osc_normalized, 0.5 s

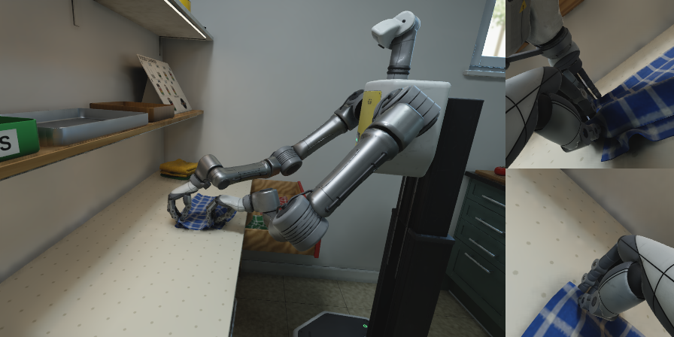R 762 51 831, 1 1 -100, 97 24 2, 0, tips 17 41 134, 25 56 135, 7 58 136, -11 51 132. L 629 39 839, 55 -2 -84, -84 3 -55, 0, tips 18 -44 133, 24 -59 135, 6 -61 135, -11 -56 131. Base. Camera 373 995 1313, 12 -96 -26, -99 -14 7

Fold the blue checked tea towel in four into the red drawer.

[-0.011, -0.082, 0.177, -0.001, 0.000, -0.016, 1.00, 0.000, 0.000, 0.000, 0.000, 0.000, 0.000, 0.000, 0.000, 0.000, 0.000, 0.000, 0.000, -0.017, -0.069, 0.158, 0.005, 0.003, -0.047, 1.00, 0.000, 0.000, 0.000, 0.000, 0.000, 0.000, 0.000, 0.000, 0.000, 0.000, 0.000, 0.000, 0.000, 0.000, 0.000]
